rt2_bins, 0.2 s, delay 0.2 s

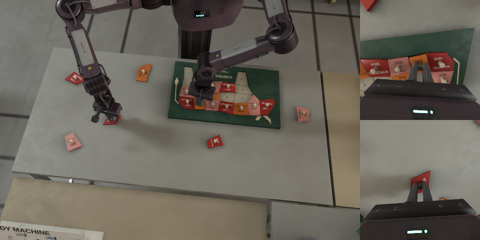R 356 -467 23, 0 0 -100, -45 -90 0, 12. L 349 -65 37, 1 -3 -100, -45 -89 2, 12. Base. Camera 1060 -284 1345, -44 8 -90, 16 99 1

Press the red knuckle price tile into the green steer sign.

0 128 128 128 128 128 128 254 129 129 128 128 128 128 254 128 128 128
